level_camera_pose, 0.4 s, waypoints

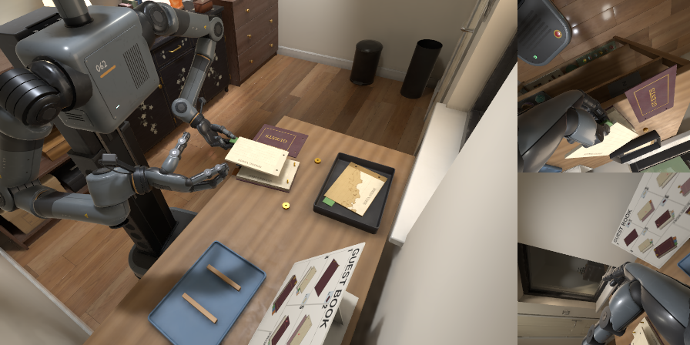R -149 449 481, 66 -21 72, 74 38 -56, 96, tips 17 -13 122, 29 106 123, 6 107 125, -18 107 121. L -138 725 861, 95 -2 -32, 2 -99 11, 0, tips 19 -49 120, 25 -64 124, 6 -65 123, -14 -43 56. Camera 812, -4 73 68, 100 5 0
R463612370566479572574538444096t500500500i500500500m500500500r500500500 L466681465595498468502401511000t500500500i500500500m500500500r500500500

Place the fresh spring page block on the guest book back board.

R463612370565479573574538444096 L470682462594495466497400507000t508469480i498519493m500514493r500501500
